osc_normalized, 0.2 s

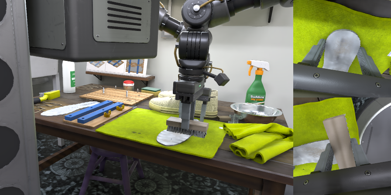R 343 -133 74, 1 0 -100, -97 -24 -1, 36. L 525 -47 18, -17 -4 -98, 25 -97 0, 66. Base. Camera -210 -432 291, 75 61 -24, 64 -77 4

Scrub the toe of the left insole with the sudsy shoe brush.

[-0.044, 0.041, -0.144, 0.000, 0.000, 0.000, 1.00, 0.000, 0.000, 0.000, 0.000, 0.000, 0.000, -0.03, 0.000, 0.000, 0.000]
